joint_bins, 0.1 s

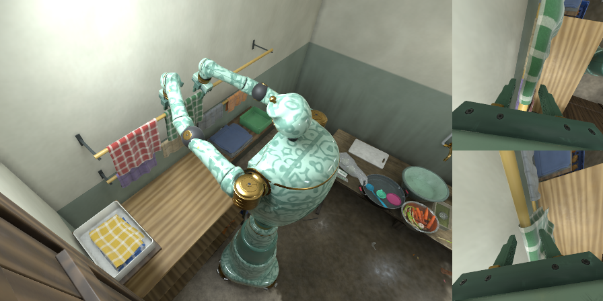R joints 88 8 -58 54 93 -118 -15, 638 -112 1458, 38 1 -92, -92 -1 -38, 47. L joints 92 -2 -51 33 91 -121 -21, 638 95 1456, 26 0 -97, -97 -1 -26, 47. Torso joints 660. Base. Camera -187 635 2275, 41 -50 -76, -75 -66 4

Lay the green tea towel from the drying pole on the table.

128 128 128 128 128 128 128 102 128 128 128 129 128 127 129 102 128 128 128 128
